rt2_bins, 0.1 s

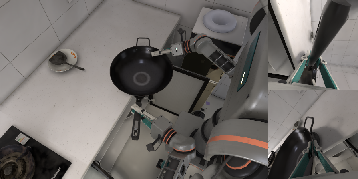R 500 -218 523, 84 18 -51, -13 -84 -52, 4. L 423 157 559, 95 -27 -17, 10 -25 96, 22. Camera 241 464 1333, 26 -44 -86, -88 -47 -3

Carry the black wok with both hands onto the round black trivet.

0 140 123 128 128 128 126 255 143 122 128 128 128 128 255
